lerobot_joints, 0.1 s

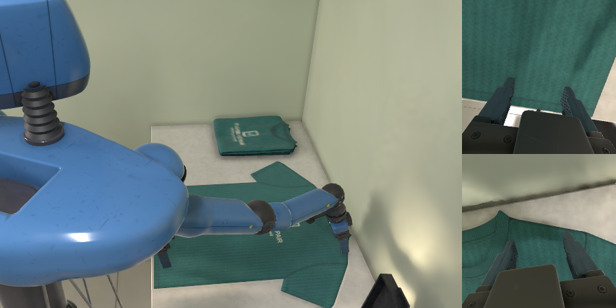R joints 35 53 32 -9 -70 31, 617 -635 834, 13 -26 -96, -90 -44 0, 70. L joints -47 6 109 3 -106 -16, 356 -98 832, 7 -15 -99, -90 -44 0, 72. Torso joints 643. Base. Camera -658 -600 2049, 78 23 -58, 31 -95 4
{"right_j1.pos": 35.4, "right_j2.pos": 52.7, "right_j3.pos": 31.7, "right_j4.pos": -8.6, "right_j5.pos": -69.6, "right_j6.pos": 30.8, "right_grip.pos": 75, "left_j1.pos": -47.1, "left_j2.pos": 6.5, "left_j3.pos": 108.7, "left_j4.pos": 3.1, "left_j5.pos": -105.8, "left_j6.pos": -15.9, "left_grip.pos": 77, "t1.pos": 642.5, "forward.pos": 0.0, "left.pos": 0.0, "turn_left.pos": 0.0}

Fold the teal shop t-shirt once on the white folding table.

{"right_j1.pos": 35.6, "right_j2.pos": 52.7, "right_j3.pos": 30.3, "right_j4.pos": -8.6, "right_j5.pos": -68.3, "right_j6.pos": 30.8, "right_grip.pos": 75, "left_j1.pos": -47.0, "left_j2.pos": 6.1, "left_j3.pos": 108.0, "left_j4.pos": 3.1, "left_j5.pos": -104.8, "left_j6.pos": -16.0, "left_grip.pos": 77, "t1.pos": 642.4, "forward.pos": -0.1, "left.pos": -0.1, "turn_left.pos": 0.0}
